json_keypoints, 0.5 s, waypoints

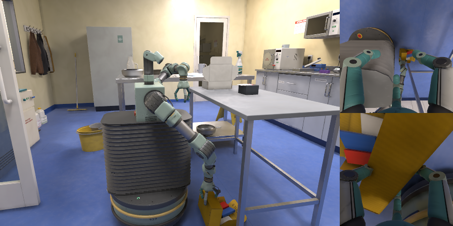R 383 -157 144, 0 0 -100, -100 5 0, 74, tips 0 -54 147, 34 23 146, -34 24 146. L 300 219 774, 0 0 -100, 87 50 0, 79, tips 0 48 146, 41 -24 146, -41 -23 147. Base. Camera -70 -1306 1071, 16 95 -25, 98 -17 -1
{"right": {"points": [383.1, -157.3, 264.2, 429.8, -159.6, 144.0, 335.6, -154.8, 144.3], "thumb": [0.0, -53.5, 146.6], "index": [33.6, 23.5, 146.1], "middle": [-33.6, 23.6, 146.2]}, "left": {"points": [299.7, 219.1, 894.3, 343.1, 244.0, 774.4, 257.1, 194.4, 774.1], "thumb": [0.0, 47.6, 146.4], "index": [41.4, -24.2, 146.4], "middle": [-41.1, -23.4, 146.5]}, "base": [0.0, 0.0, 0.000]}

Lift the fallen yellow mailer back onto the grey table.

{"right": {"points": [383.2, -157.4, 264.3, 420.8, -159.1, 144.3, 346.1, -155.2, 144.2], "thumb": [0.0, -44.4, 145.9], "index": [28.1, 15.0, 144.4], "middle": [-28.1, 15.7, 144.4]}, "left": {"points": [299.7, 219.0, 894.2, 343.2, 244.0, 774.4, 257.0, 194.3, 774.1], "thumb": [0.0, 46.8, 146.7], "index": [41.5, -24.4, 146.6], "middle": [-41.5, -23.5, 146.6]}, "base": [0.0, -0.1, 0.000]}
